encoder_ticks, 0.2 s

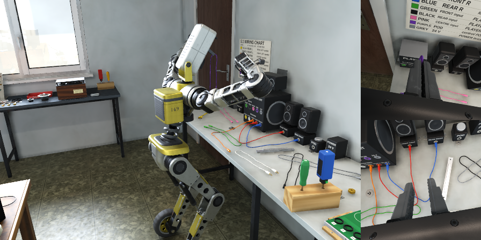R joints 142 63 -101 132 -81 88 68, 373 -219 338, 57 0 -82, 0 -100 0, 23. L joints 124 57 -80 37 -85 84 -28, 559 549 457, 75 -14 -64, -18 -98 0, 2. Torso joints 329. Base. Camera -641 -1383 698, 40 86 -33, 90 -43 -4
3665,2765,904,3544,1127,3053,2819,23,3454,2694,1133,2469,1086,2999,1728,2,329,0,0,2048

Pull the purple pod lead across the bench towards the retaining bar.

3665,2765,904,3544,1127,3053,2819,23,3454,2694,1133,2469,1086,2999,1728,0,329,0,0,2048
